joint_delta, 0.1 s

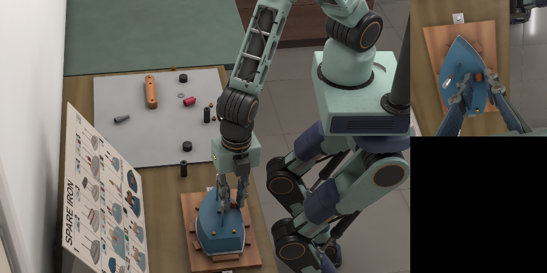R joints -38 34 16 103 -13 45 135, 340 379 866, 0 -1 -100, -96 -29 0, 22. Torso joints 321. Base. Camera 420 1418 1988, -1 -75 -66, -100 1 1

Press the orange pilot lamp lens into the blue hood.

R500500500501500499500505 B500500500
